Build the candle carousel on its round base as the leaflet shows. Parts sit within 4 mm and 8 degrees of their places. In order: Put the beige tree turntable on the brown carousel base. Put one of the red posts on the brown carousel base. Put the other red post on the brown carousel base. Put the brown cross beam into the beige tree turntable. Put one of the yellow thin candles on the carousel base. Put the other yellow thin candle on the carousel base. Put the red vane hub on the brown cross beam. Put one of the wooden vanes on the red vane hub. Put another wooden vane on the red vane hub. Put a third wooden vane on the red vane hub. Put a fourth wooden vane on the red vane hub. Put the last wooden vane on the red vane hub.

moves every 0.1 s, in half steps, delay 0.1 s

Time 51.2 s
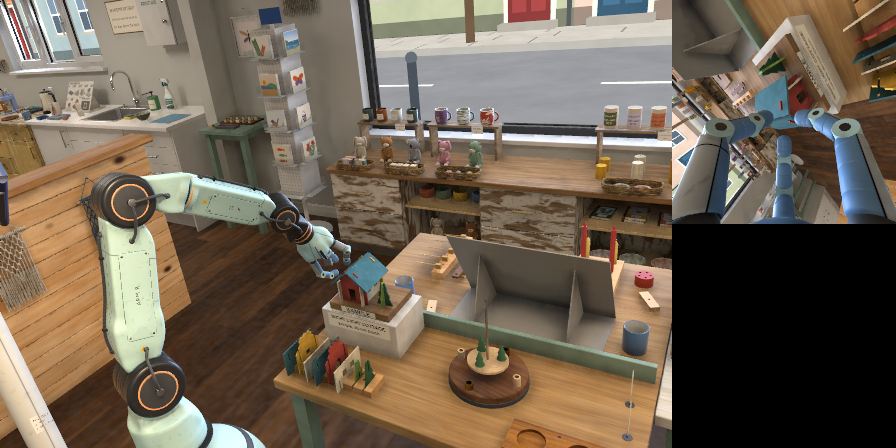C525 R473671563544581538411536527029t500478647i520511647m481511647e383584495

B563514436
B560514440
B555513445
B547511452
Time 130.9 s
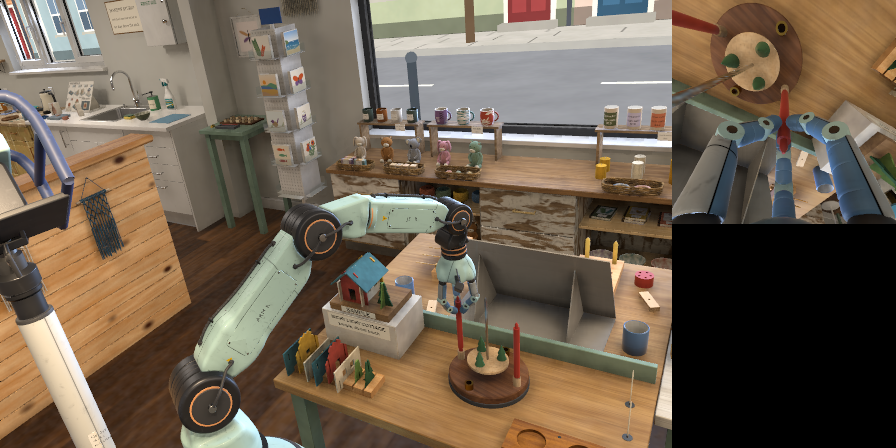C525 R546698538503600501418502558008t500489645i510505645m489506645e468616500

R500510500i482489488
R500510500
R500508500
hold
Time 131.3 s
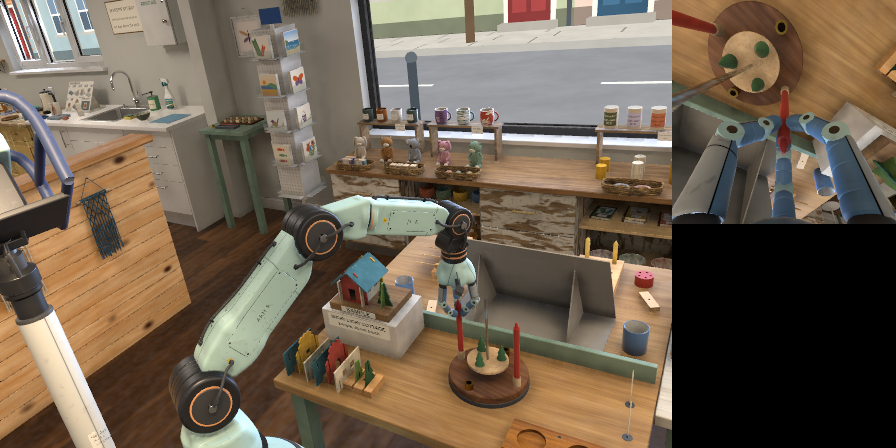C525 R546700538503600501418502558008t500489645i510506645m489506645e468617500

hold
R500504500t500507497i491494495m510494495
Rt500501500i499500500m501500500
Rt500498500i502501500m498501500
Rt500496500i503502500m497502500
Rt500492500i506504500m494504500
Rt500492500i507504500m493504500
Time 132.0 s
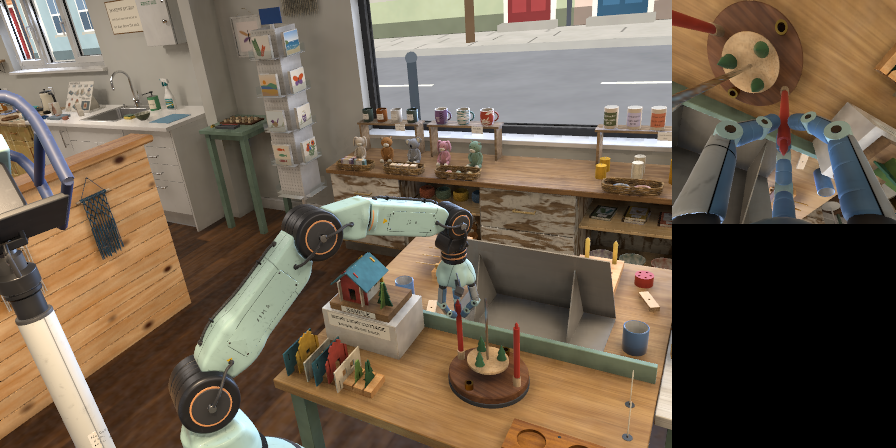C525 R546700538503600501418502558013t500486646i512507645m487507646e468617500

Ri505503501m495503501
hold
Rt500500501
hold
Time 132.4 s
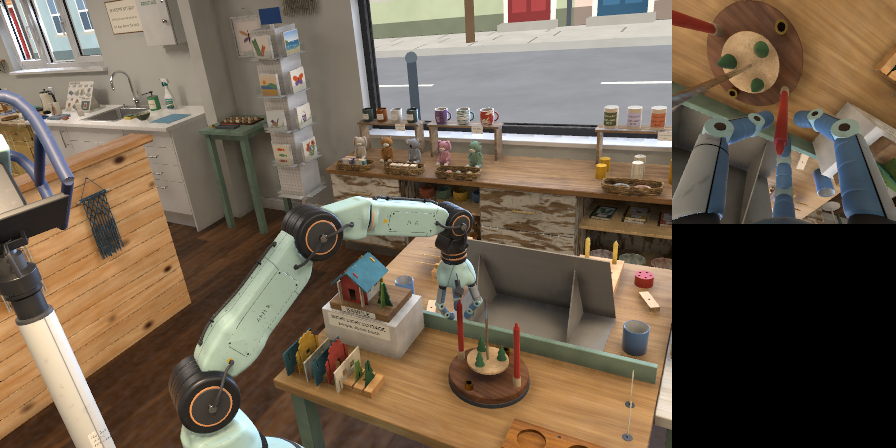C525 R546700538503600501418502558027t500478646i519511646m481511647e468617500

hold
hold
hold
R500484500
